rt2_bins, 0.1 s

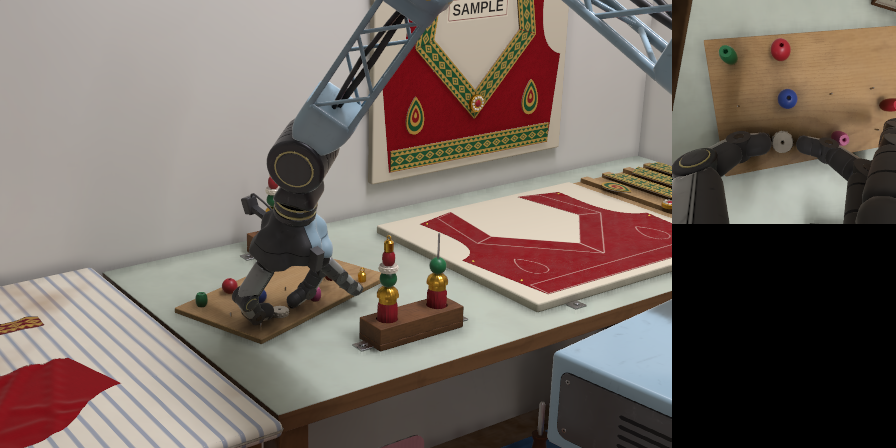R 896 -64 17, 31 -8 -95, 0 -100 9, 30, tips 0 -28 158, 30 125 157, 0 25 160, -30 123 159. Camera -307 873 696, 71 -62 -34, -66 -76 0

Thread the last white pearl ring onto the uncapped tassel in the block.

0 128 128 128 128 128 128 209 128 130 128 128 128 128 128 126 128 128 128 128
